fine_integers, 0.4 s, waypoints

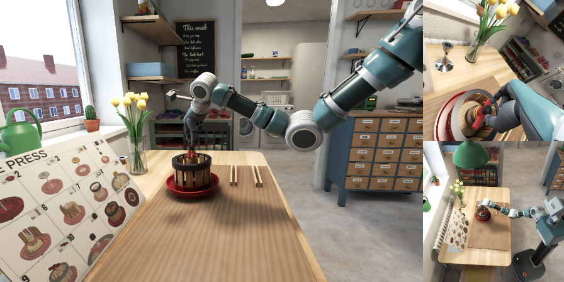R 459 -622 953, 1 0 -100, 11 -99 0, 15, tips 15 25 125, 16 68 126, 6 44 74, -10 40 66, -21 39 59. Base. Camera 595 99 1136, -28 -93 -24, -96 29 -1
45906,-62207,95283,-31320,-1768,-106,1536,1543,2535,12475,1554,6786,12565,609,4355,7400,-1007,3984,6559,-2140,3859,5862,0,0,0

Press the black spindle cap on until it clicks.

45899,-62141,95546,-31301,-1768,-91,565,1493,3435,12475,1554,5936,12565,599,4377,7406,-1010,3986,6586,-2119,3877,5906,0,-5,0
